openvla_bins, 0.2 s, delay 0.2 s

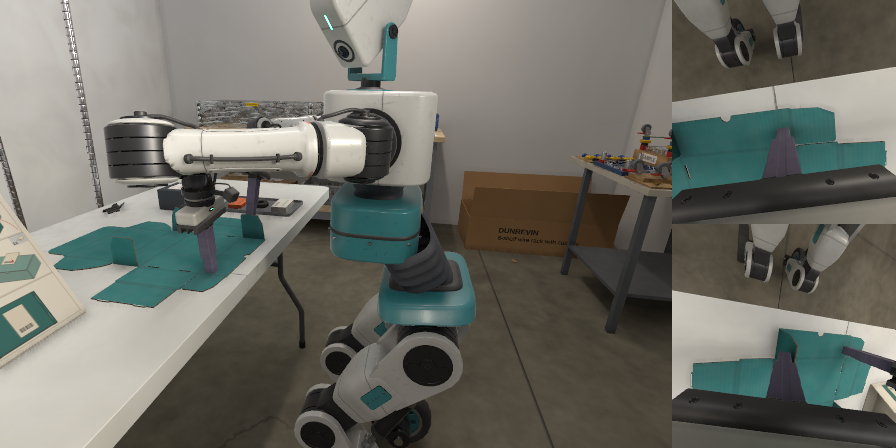R -248 -25 1102, -9 99 -6, -18 -7 -98, 0. L -298 103 902, 0 91 42, -21 41 -89, 0. Base. Camera 1157, 2 -94 -33

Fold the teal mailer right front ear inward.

124 148 119 128 128 128 0 128 128 128 128 128 128 0 128 128 128
